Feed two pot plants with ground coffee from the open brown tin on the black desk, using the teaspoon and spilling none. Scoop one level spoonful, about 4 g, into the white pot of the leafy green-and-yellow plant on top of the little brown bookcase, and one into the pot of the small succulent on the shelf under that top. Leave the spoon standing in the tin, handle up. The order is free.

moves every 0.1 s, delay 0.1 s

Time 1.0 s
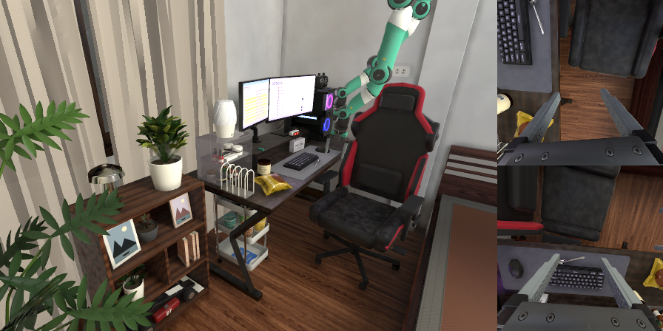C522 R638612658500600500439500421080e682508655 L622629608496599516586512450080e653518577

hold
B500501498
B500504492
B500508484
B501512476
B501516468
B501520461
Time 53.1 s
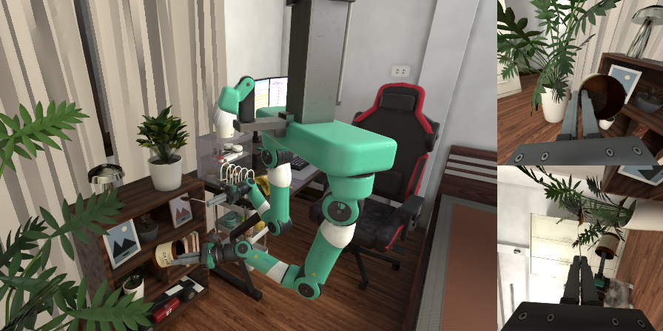C522 R459637492433496426492600501002e534665494 L434667441401516498495476597005e549664415

R484470533500513501500
R484469533500514501500
R484469533500514501500
R484470533500514501500
R484473532500513501500
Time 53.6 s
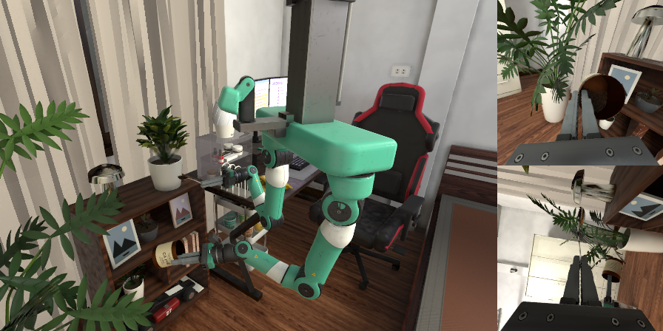C522 R452623507419495442492600503002e527665505 L434667441401516498495476597005e549664415

R483476530499511500500
R481482526499509499500
R479489522499507498500
R476494519499505498500
R474498518498504498500
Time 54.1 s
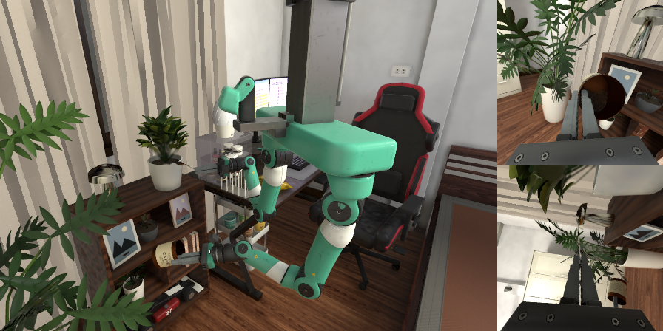C522 R443614520411496455494600503002e520663517 L434667441401516498494476597005e549664415

R472499517498504498500
R472500517498504497500
R472500515499504497500
R474500513
R479500511500502499500
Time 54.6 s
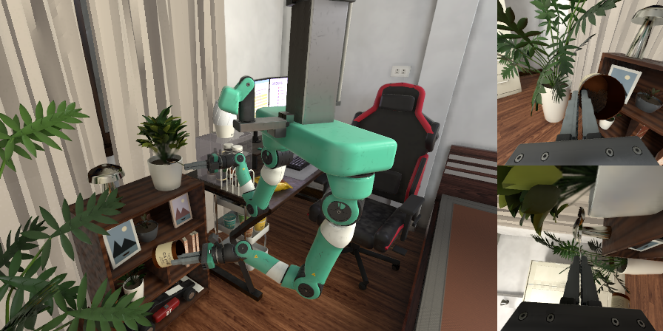C522 R430614529408499460498600501002e513660523 L434667441401516498494476597005e549664415

R484500509499502499500
R491500505
hold
hold
hold
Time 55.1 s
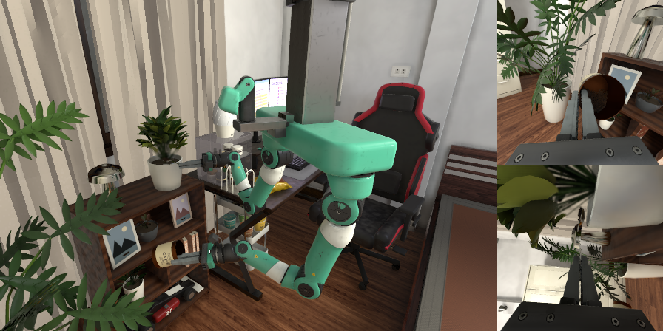C522 R424614532408500462500600500002e509659526 L434667441401516498494476597005e549664415

R500500500
hold
R499499500498500501500
R499498499493501502500
R499497499487502504500
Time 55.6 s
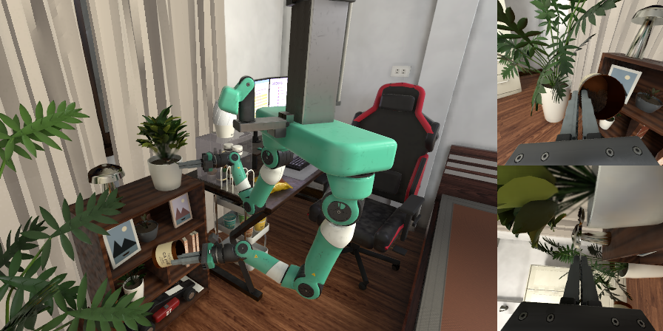C522 R424614532408498462499600498002e509659526 L434667441401516498494476597005e549664415

R499496498483502506500
R499495498481503507500
R499494499480503507500
R499494500480503507500
R499494500481502507500
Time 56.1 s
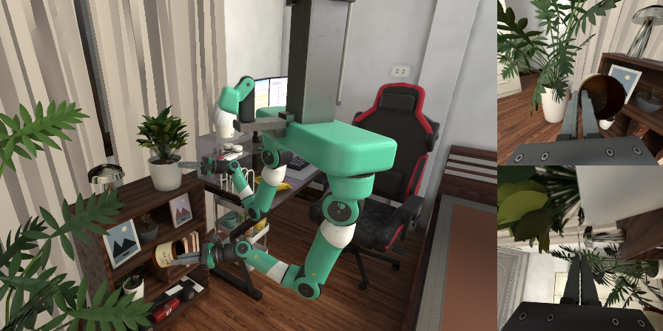C522 R424611531407479469488595470002e514662518 L434667441401516498494476597005e549664415

R499494501482502507500
R500494501482502507500
R500494502482503507500
R500494502482503507500
R500494503482502507500
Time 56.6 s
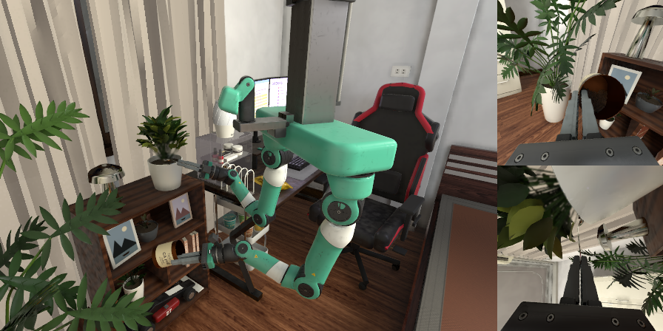C522 R424609531410460482476580444002e519664510 L434667441401516498494476597005e549664415

R500494504481502507500
R500494505480503507500
R501493505480503507500
R501493504481502506500
R501494504484502505500
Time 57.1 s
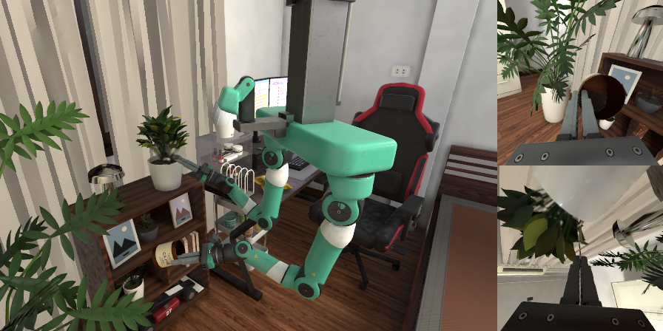C522 R424606533415447501466555424002e523665505 L434667441401516498494476597005e549664415

R500496503489502504500
hold
R500499500498500501500
hold
hold
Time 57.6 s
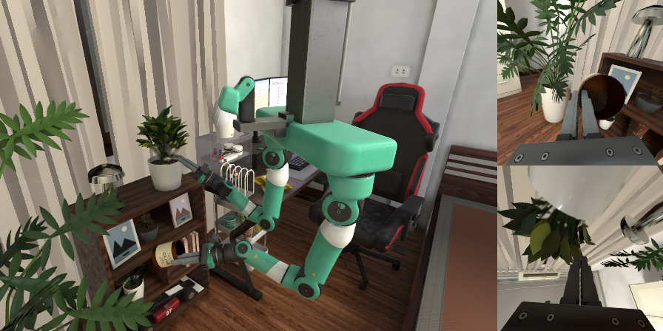C522 R424604534418444509462542418002e524665504 L434667441401516498494476597005e549664415

hold
hold
R504499496506500498500
R507500492513499496500 L500499500500500499500
R511501488518499494500 L500499500501500498500
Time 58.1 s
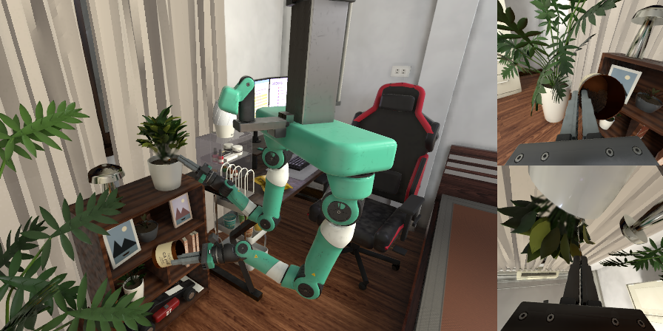C522 R425604533417445507463547420002e524665504 L434667441401516498494476597005e549664415

R513501487519498493500 L500499500501500498500
R515501485519497493500 L500500499500500498500
R519501483518496494500 L500500499
R527499481514494496500
R535496480510492498500
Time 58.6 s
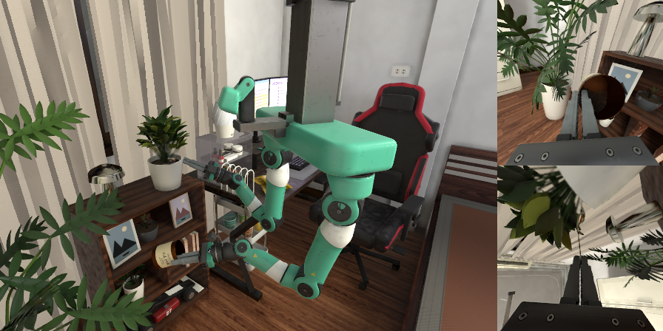C522 R432605526411455488472572436002e527665503 L434667441402519498494476597005e549664415

R538496477509490499500
R538500474509488500500
R536510469511487499500
R535521464513486498500
R535532460514486497500
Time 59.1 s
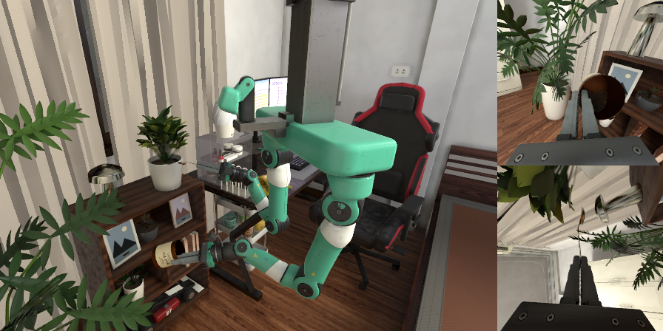C522 R449606514414462466485582445002e532665497 L434667441402519498494476597005e548664415

R534539458515486497500
R532544458516485496500
R530547458516485496500
R528549459516485496500
R526550459516485496500
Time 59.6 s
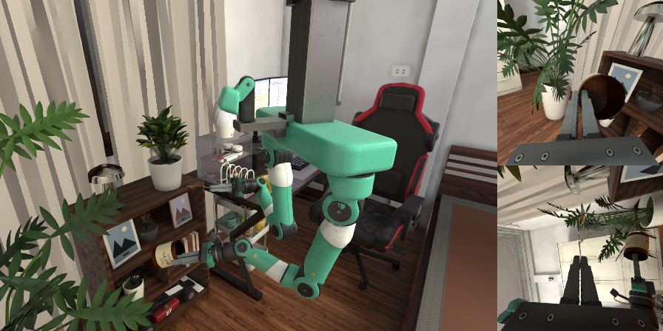C522 R464626494422479441501594466002e538663484 L434667441402519498494476597005e548664415

R524551459516485496500
R523550459516485496500
R520547461514485497500
R516542463513485497500
R511533467510485498500
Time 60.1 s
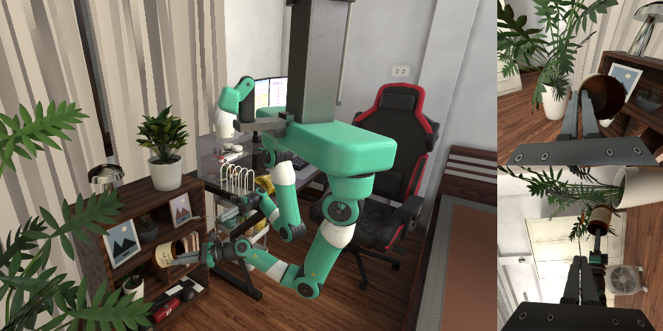C522 R475649475438500422512599490002e545659476 L434667441402519498494476597005e548664415

R506523471508485499500
R499514473505485500500
R494507474503485501500
R491503475500486500500
R491501479499488500500
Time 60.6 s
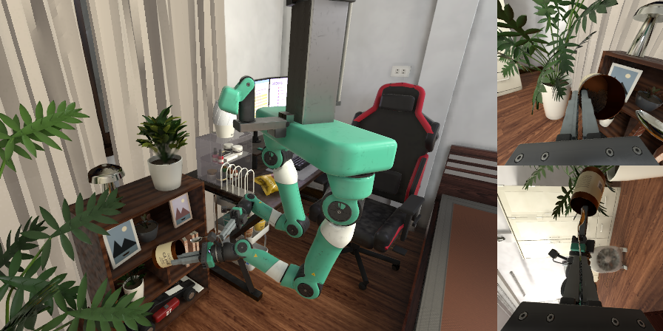C522 R475658461460509409513599504002e551661486 L434667441402519498494476597005e548664415

R494500487499492500500
hold
R499499499
hold
hold
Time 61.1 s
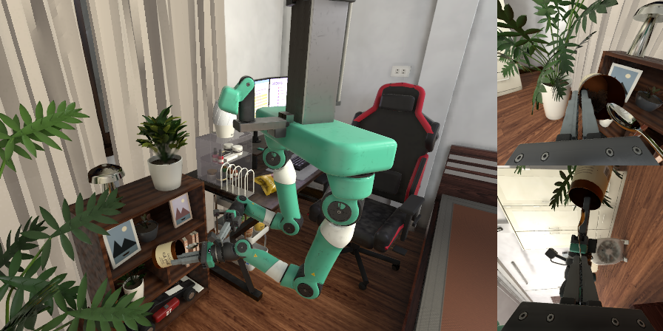C522 R473659456469508405513599504002e547663494 L434667441402519498494476597005e548664415

R494506500500500499500 L499500499500500503500
R488512500501500498500 L499500499500500506500
R482516499501500498500 L499501499501500509500
R479516499501501497500 L500501501501500509500
R478515497502502496500 L500502501500500508500
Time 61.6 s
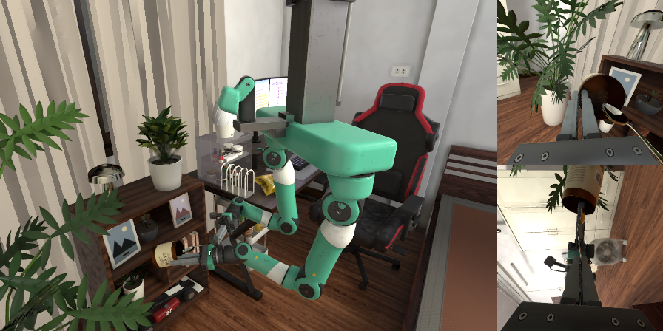C522 R469663456469509405515599505002e544664496 L434667441401511498496475597005e549664414

R479512495502503495500 L500501501500500505500
R480509493502504496500 L500500501500501504500
R479507493501505496500 L500500500
R478506494501505497500 L500501500500500502500
R478504495501505498500 L500500500500500502500
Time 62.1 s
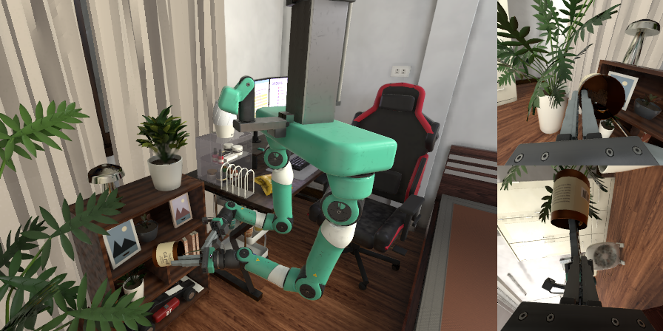C522 R458668454465514407523597506002e539665499 L434667441400503499498474597005e550664414

R479503495501506498500 L500499500500500502500
R482503495500506499500 L500500500500500502500
R488503495500506500500 L500500499500500502500
R494503496500505502500 L500500500500500502500
R498505496499504507500
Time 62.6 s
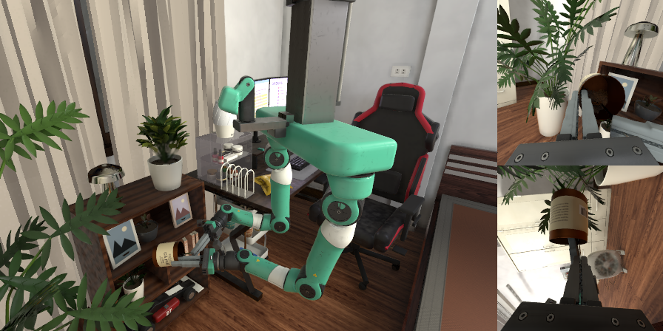C522 R450670451457515411525597504002e536665501 L434668441400500499499474597005e550664414

R500507496498504512500
R500509497497503515500 L500500500500500501500
R500510498498502516500
R498507500498501516500
R497503501498501514500
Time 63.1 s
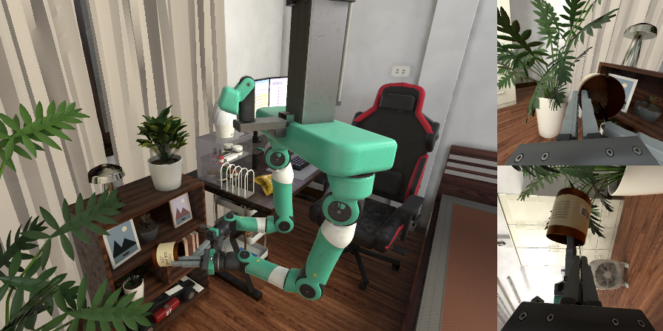C522 R450673450451503413504600501002e540665501 L434668441400499499499475597005e550664414

R497500502499500512500
R498498502499499511500 L500499500500500499500
R502496504499497507500 L500499500500500498500
R507494505499496503500 L500499500501500497500
R516492508500493499500 L500499500501500497500
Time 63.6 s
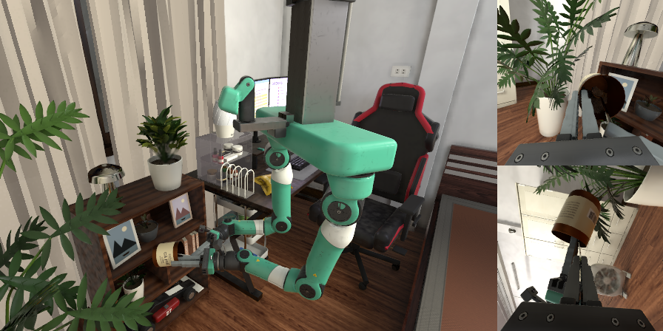C522 R449673451453492412487599498002e537665501 L434668441400501499499475597005e550664414

R523490510501491497500 L500499500500500496500
R525490510501491497500 L500499499500500496500
R522491508501492497500 L500499500500500497500
R514494504
hold
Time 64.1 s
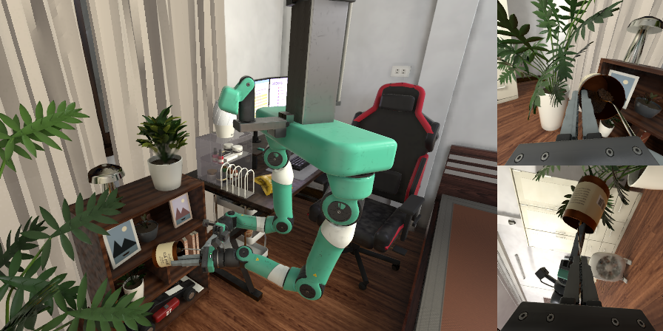C522 R459668455464495407491600498002e539665499 L434667441400507499497474597005e550664414

R501500500
hold
hold
hold
hold
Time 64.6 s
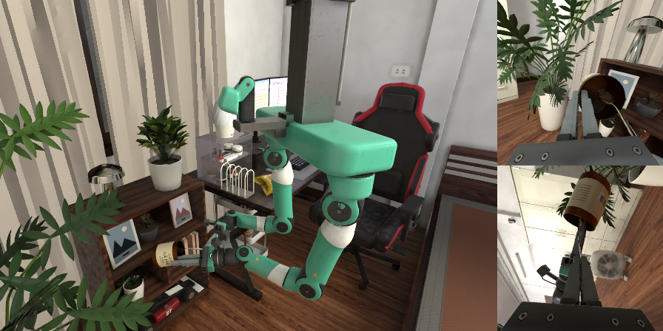C522 R460668455465495407492600498002e539665499 L434667441400507499497474597005e550664414

hold
hold
R506497502500499500500 L500499500500500499500
R514495503500497499500
R520492505500496499500 L500499500500500498500
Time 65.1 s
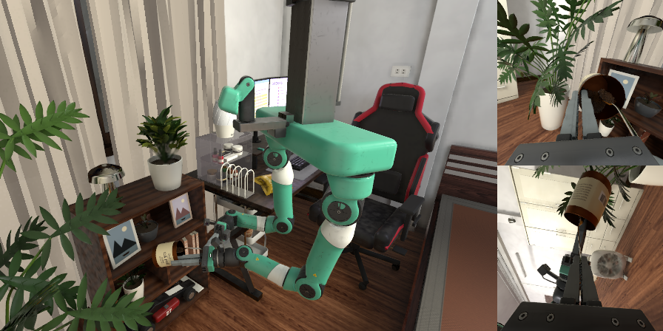C522 R461668456465496406492600498002e540665498 L434667441400508499497475597005e550664414

R523491505500495499500 L500500500500500498500
R522491505 L500499500500500498500
R520492506499497500500 L500499500500500498500
R516491509499500500500 L500499500500499497500
R512490514499503501500 L500499499500499496500
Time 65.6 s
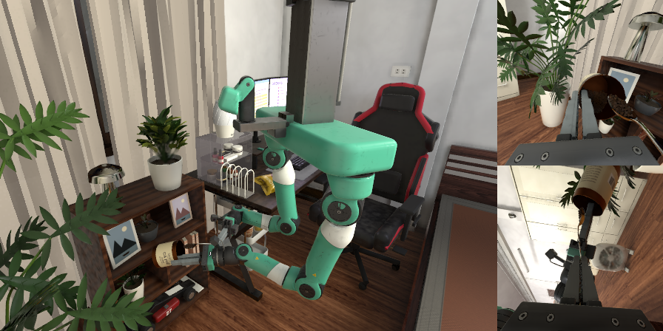C522 R471664458470496405493600498002e544664495 L434667441401511499496475597005e550664414

R508490516500505501500 L500499500500500497500
R506490517500505501500 L500499500500501497500
R502489517500506501500
R498487519499507501500 L500499500500500499500
R492483522499509501500
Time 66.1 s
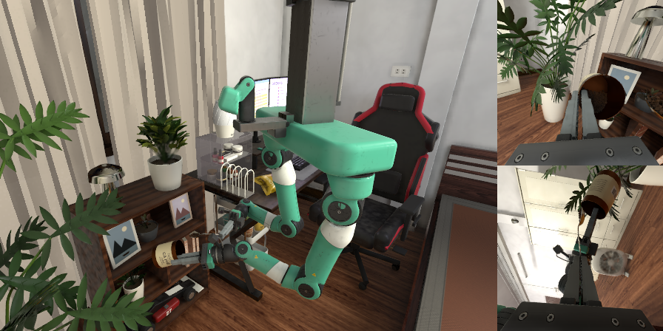C522 R475659466462496408492600499002e546662489 L434667441401516499495475597005e549664414

R487479525500510500500
R483475528500511500500
R480473530500512500500
R477472532499513500500
R476472533499513500500
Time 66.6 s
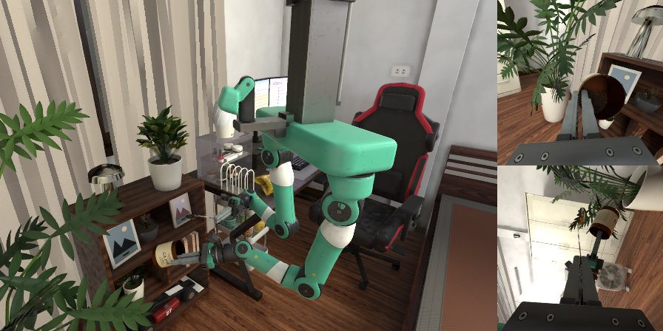C522 R468648479446496416492600500002e541663488 L434667441401516499495475597005e549664414

R477472533499513500500
R478472532500512500500
R480472532500513500500
R482471532499513501500
R484470533499514501500
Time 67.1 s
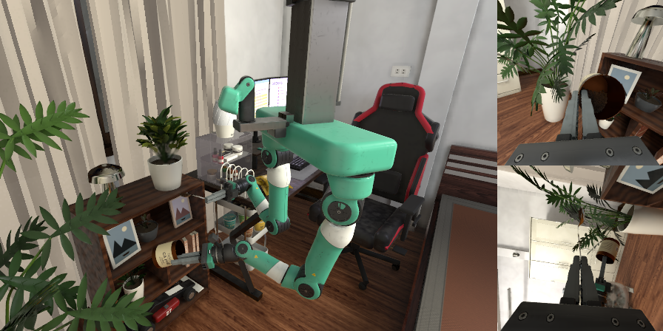C522 R458635495430496429493600502002e533665496 L434667441401516499495475597005e549664414

R485469533500514501500
R484469533500514501500
R484469533500513501500
R483472532500512501500
R483476530500511500500
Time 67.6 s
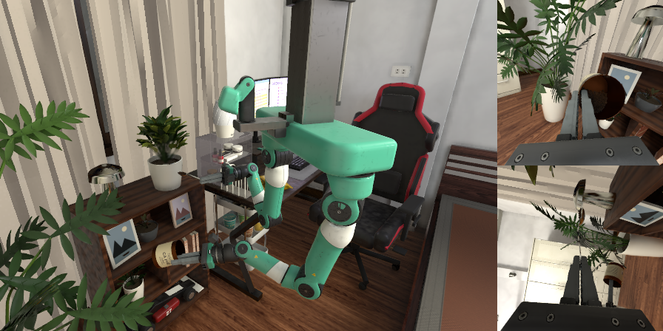C522 R450620511416495446492600503002e526665507 L434667441401516499495475597005e549664414

R481483526499509499500
R479489522499507498500
R476495519498506498500
R474498518498505498500
R473500517498504498500
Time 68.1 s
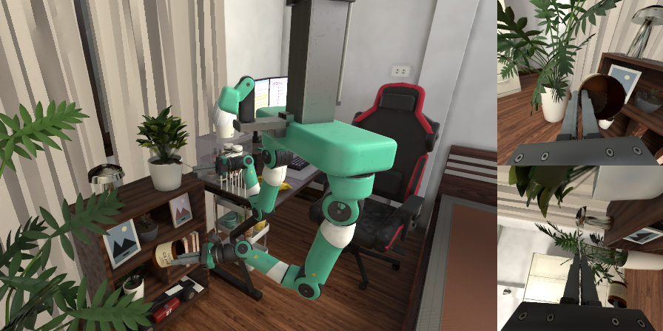C522 R441614522410497456495600502002e518663518 L434667441401516499495475597005e549664414

R472500517499503497500
R472500515499503497500
R474499513499503498500
R479500511499503498500
R484500509
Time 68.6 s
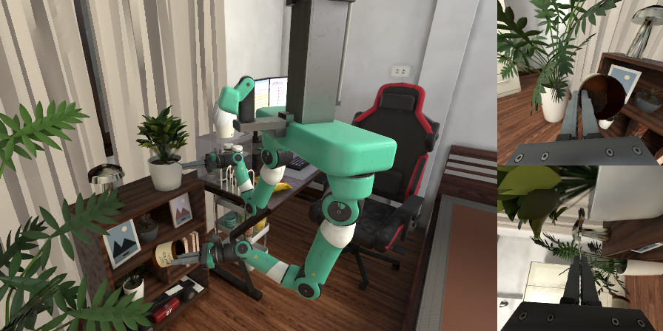C522 R428614530408499461499600500002e511660524 L434667441401516499495475597005e549664414

R491500505
R496500502
hold
hold
hold
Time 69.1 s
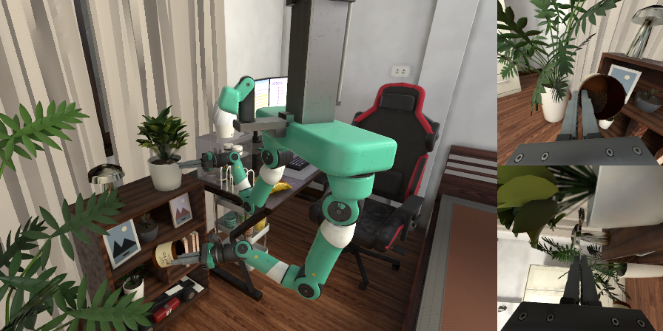C522 R424614531408500462500600500002e509658526 L434667441401516499495475597005e549664414

hold
R500500500499500500500
R500499500495501502500
R499497499490502504500
R499496498484502506500
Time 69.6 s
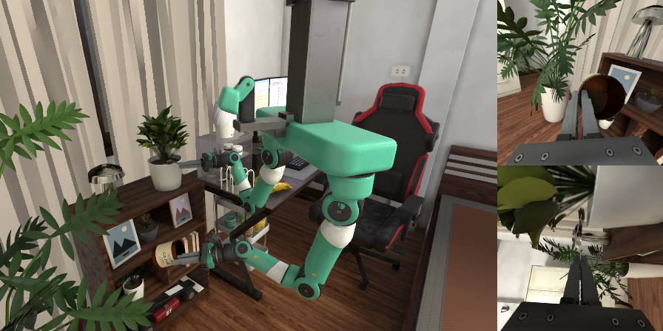C522 R424614532407497463499600496002e509659525 L434667441401516499495475597005e549664414

R499495498481502507500
R499495499480503507500
R499494500480503507500
R499494500481503507500
R499494501481502507500
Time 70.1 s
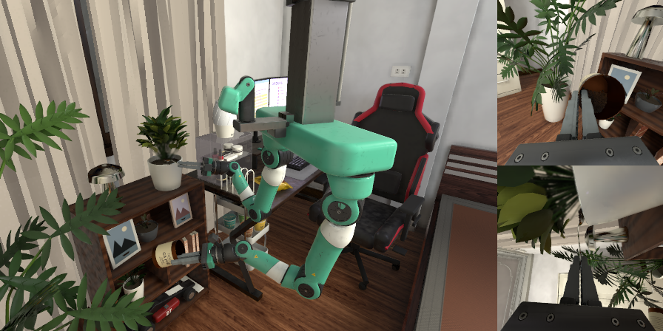C522 R424611531407476471487593466002e515662517 L434667441401516499495475597005e549664414

R499494501482502507500
R499494502482502507500
R500494502482503507500
R500494502482503506500
R501494503481503506500
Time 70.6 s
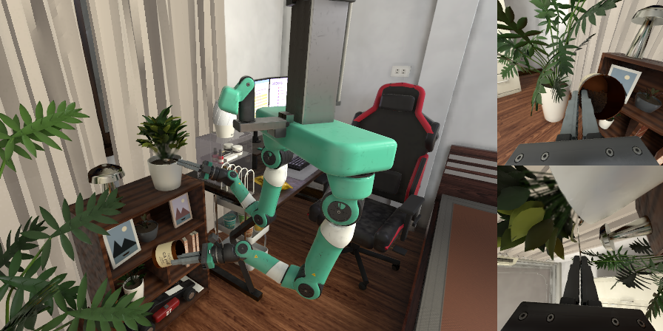C522 R424608532410459484475577441002e520664510 L434667441401516499495475597005e549664414

R501493504481502507500
R501493505480502508500
R500493505481503507500
R500494504483503506500
R501495503487502505500
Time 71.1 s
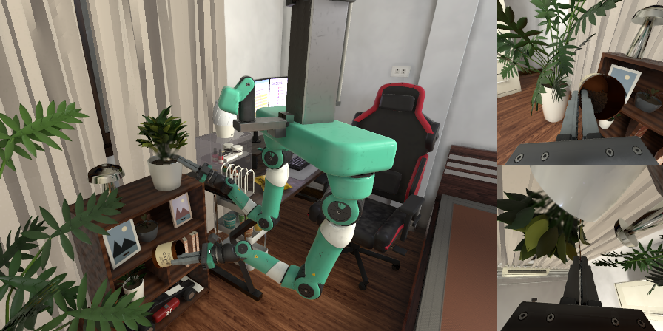C522 R424605534416446503464552422002e523665505 L434667441401516499495475597005e549664414

R501498502492501503500
R500499501
hold
hold
hold
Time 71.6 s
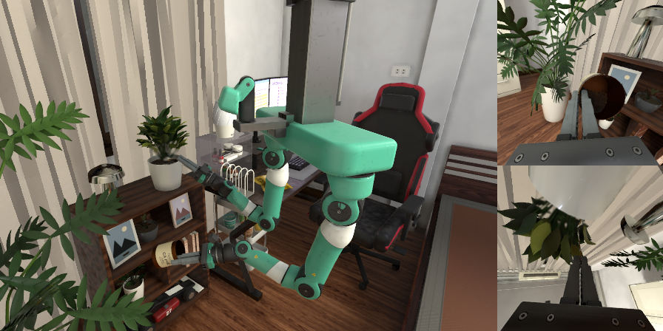C522 R424604534418444509462543418002e524665504 L434667441401516499495475597005e549664414

hold
R501500500501500500500
R504499496505500498500
R507500492511499496500
R511500488516499495500
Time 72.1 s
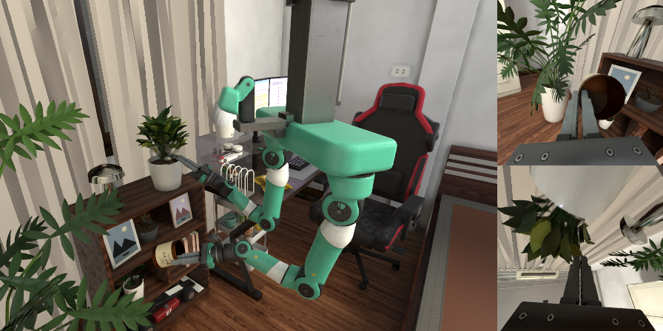C522 R425604533417445507462546420002e525665504 L434667441401516499495475597005e549664414

R513501487518498494500
R514501485519497493500
R515502485518496493500
R518500487516493495500
R522498491514489496500
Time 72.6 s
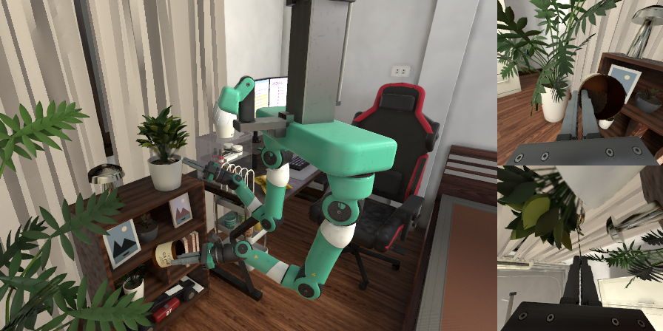C522 R431605527411455489472571435002e527665503 L434667441401516499495475597005e549664414

R526496495512486496500
R528496496511484496500
R529497492510483496500
R528500486510483497500
R526506477510483497500
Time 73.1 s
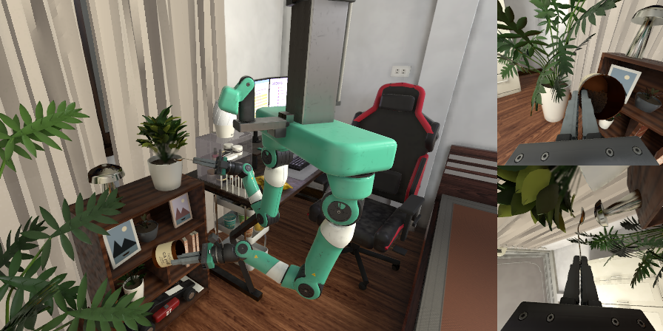C522 R444604523414466461492584446002e523665510 L434667441401516499495475597005e549664414

R524513468511483497500
R523521460512483496500
R522528455512483496500
R522533452512482495500
R521536450512482495500
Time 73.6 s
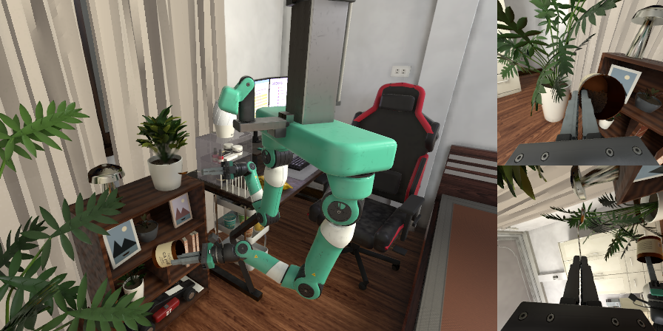C522 R455613506427481435510592462002e524665511 L434667441401516499495475597005e549664414

R520537450511483496500
R519538451511484496500
R519539451511484496500
R518540451511485496500
R517540451510485496500
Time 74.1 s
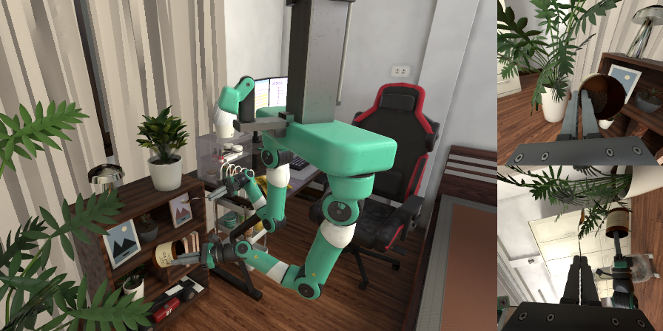C522 R464631483446500416524596484002e529665501 L434667441401516499495475597005e549664414

R516539452510486496500
R516538455510487496500
R515535459509488497500
R513529466507490497500
R510522474506492498500
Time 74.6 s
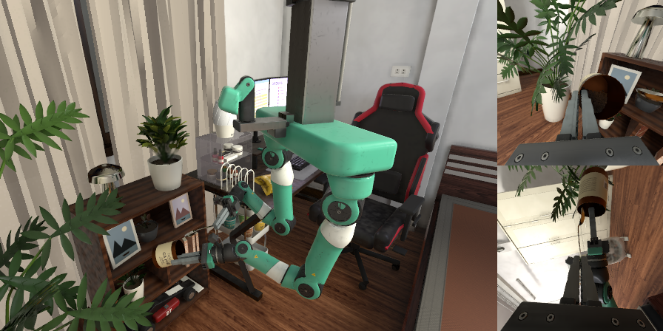C522 R471649461466516407531595505002e539665496 L434667441401516499495475597005e549664414

R505513485 L499500500
hold
R500501499
hold
hold
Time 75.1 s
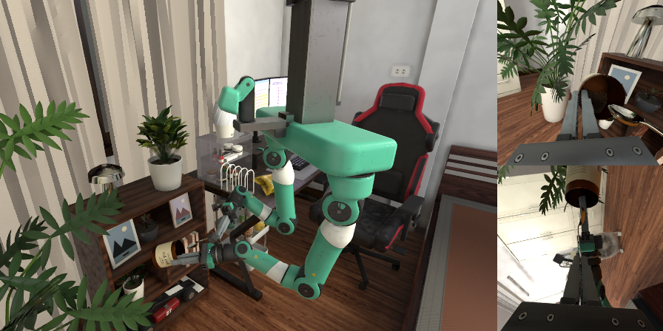C522 R473653456471520407532594510002e542664497 L434667441401516499495475597005e549664414

R491503497502500494500 L500500499500499505500
R483506495504502488500 L500501499500499508500
R476509493504503486500 L500501500500500509500
R475510492504505487500 L500501501500500508500
R476511492503505490500 L500501501500501506500
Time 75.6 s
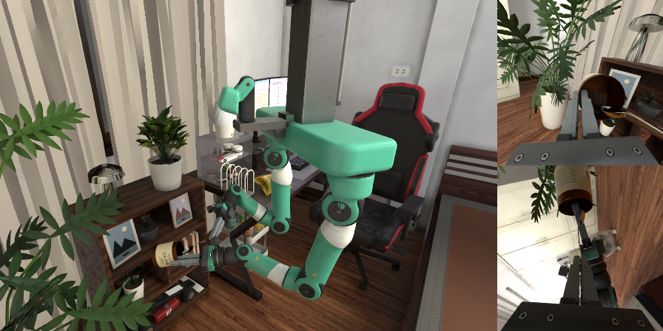C522 R466656454472528408546588513002e536665500 L434667441400507498496475597005e550664414

R476511492502506494500 L500501501500501505500
R473510494500506497500
R470509495500505500500 L500500500
R469508497500504501500
R472508498500504502500
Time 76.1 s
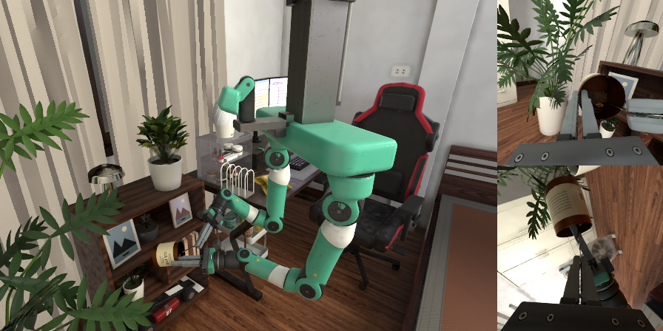C522 R454661451467532411553584510002e529665502 L434668441400502499498475597005e550664414

R483508498499504505500
R495508498499503508500
R503509499499502510500
R504510500498502511500
R504510500498502512500
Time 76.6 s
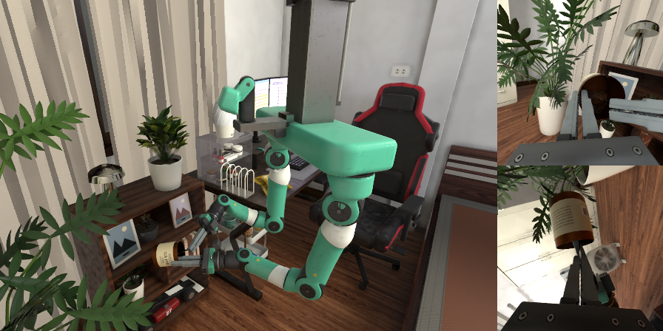C522 R448665450460527412544589507002e529665502 L434668441400502499498475597005e550664414

R503511500498501512500
R503510500498501511500
R502510500498501511500
R502509499499501511500
R502510499499501511500
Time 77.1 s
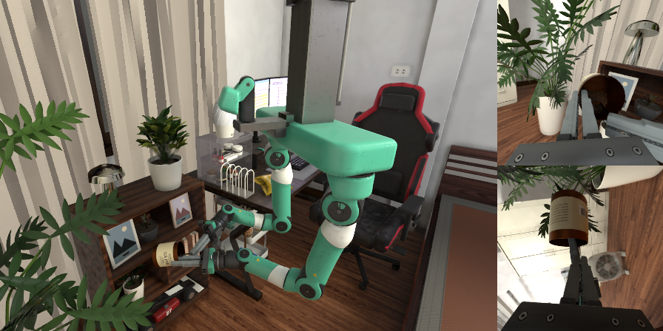C522 R450669450454515412526597503002e537665501 L434668441400502499498475597005e550664414

R501510499499501514500 L500499500500499501500
R500510499498501517500 L500500500500499502500
R498507499498501517500
R497505500498501516500
R496501501498500514500
